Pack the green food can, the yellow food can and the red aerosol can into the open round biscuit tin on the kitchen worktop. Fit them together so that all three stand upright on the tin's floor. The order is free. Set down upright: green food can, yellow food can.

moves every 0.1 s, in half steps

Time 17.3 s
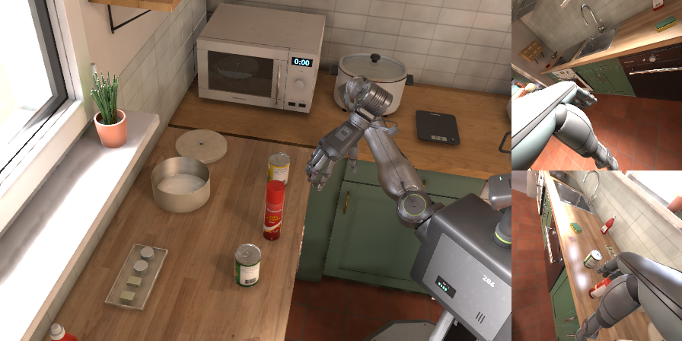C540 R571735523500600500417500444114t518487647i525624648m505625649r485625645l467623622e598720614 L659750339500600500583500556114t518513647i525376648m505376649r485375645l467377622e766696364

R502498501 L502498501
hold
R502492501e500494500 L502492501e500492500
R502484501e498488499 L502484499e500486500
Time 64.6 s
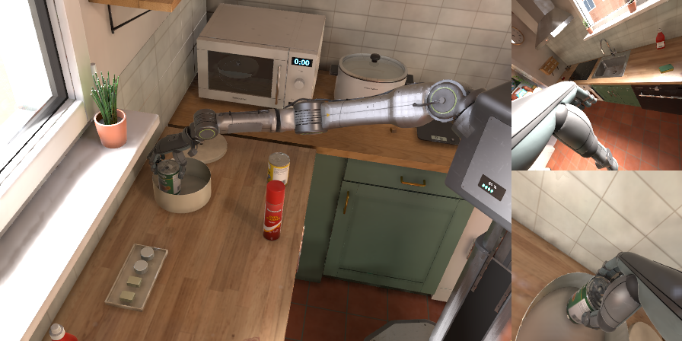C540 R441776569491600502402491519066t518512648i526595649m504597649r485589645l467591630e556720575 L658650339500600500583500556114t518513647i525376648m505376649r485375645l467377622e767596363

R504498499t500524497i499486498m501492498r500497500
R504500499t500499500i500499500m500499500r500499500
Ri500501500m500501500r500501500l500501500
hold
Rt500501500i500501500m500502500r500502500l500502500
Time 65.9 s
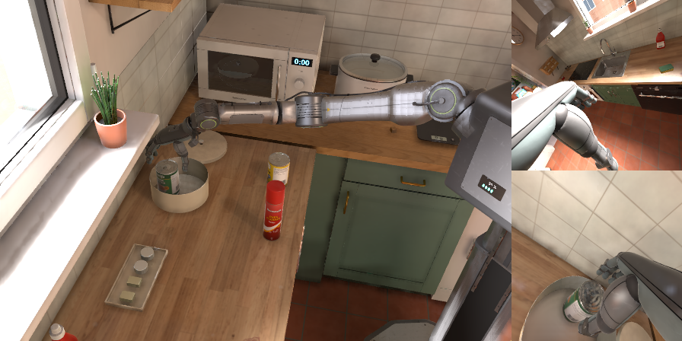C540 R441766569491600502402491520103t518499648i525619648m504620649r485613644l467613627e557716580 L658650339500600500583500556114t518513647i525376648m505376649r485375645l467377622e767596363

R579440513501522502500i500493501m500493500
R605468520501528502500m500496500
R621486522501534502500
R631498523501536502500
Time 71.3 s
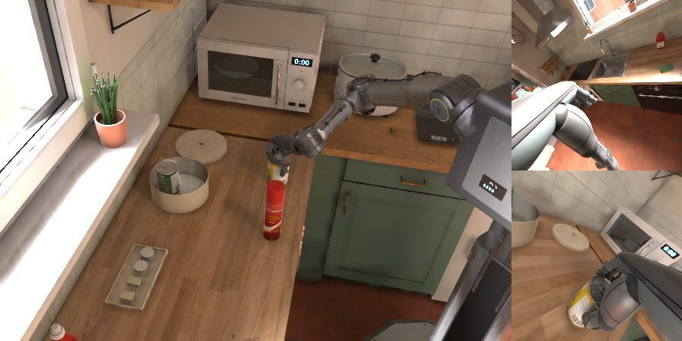C540 R533777587492598516456482588067t518513648i525596649m504599649r485593645l467595630e606721618 L658650339500600500583500556114t518513647i525376648m505376649r485375645l467377622e766595364

Rt503545490i499473495m501483497r501493499l500499500
Rl500497500
Rt503544489
Rt503545489r500494499
hold
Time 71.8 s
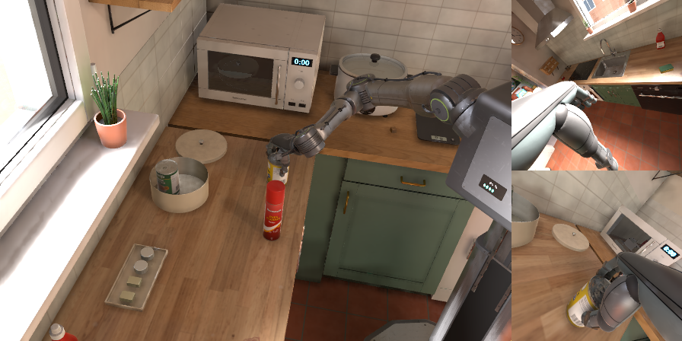C540 R533777587492598516456482588066t519513648i525595649m505598649r485592645l467592630e606721618 L658650339500600500583500556114t518513647i525376648m505376649r485375645l467377622e766595364

R502496499
R502482499
R502460499
R498426499
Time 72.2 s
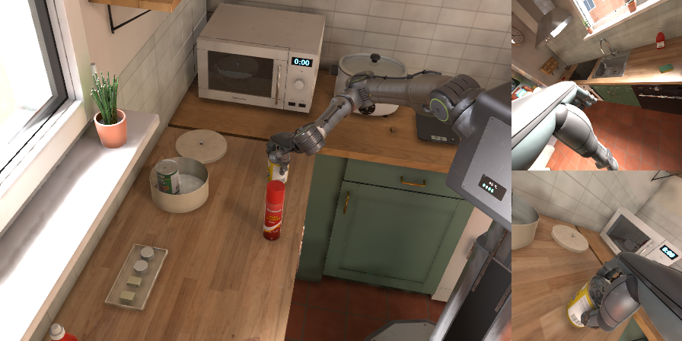C540 R533774587492598516456482588066t520512648i525595649m505598649r485591645l467592630e605719619 L658650339500600500583500556114t518513647i525376648m505376649r485375645l467377622e766595364

R489398499500498500500
R471382494500494500500t500545489r501494499
R452380491500492500500
R425394486500488500500
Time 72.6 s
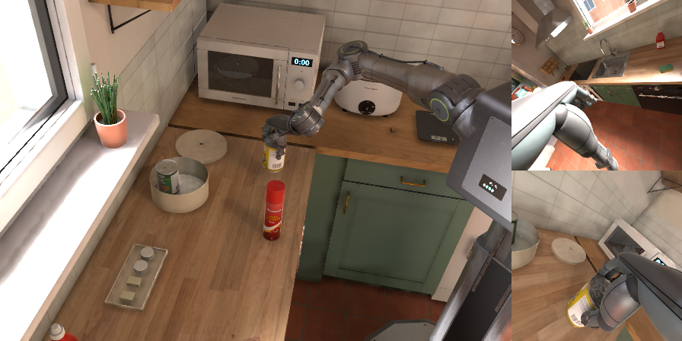C540 R527756586491598515453482587066t519512648i525595649m505598649r485591645l467592630e593694623 L658650339500600500583500556114t518513647i525376648m505376649r485375645l467377622e766595364

R406414483500486500500
R391438481500482500500
R382456480500482500500
R376472479500480500500
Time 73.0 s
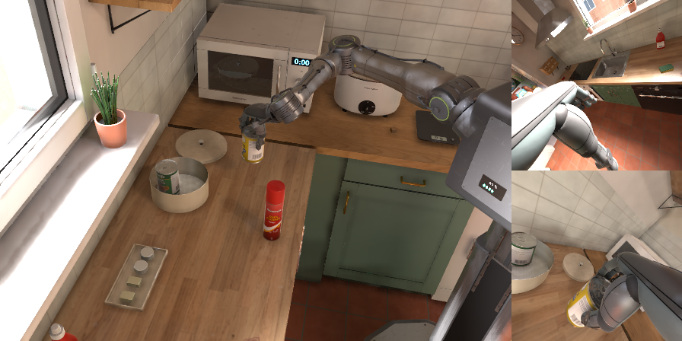C540 R507746582491599514444483581066t519512648i525595649m505598649r485591645l467592630e584687619 L658650339500600500583500556114t518513647i525376648m505376649r485375645l467377622e766595364

R374484480501480502500
R374492480501480502500
R375494477501480502500
R375494477501480502500
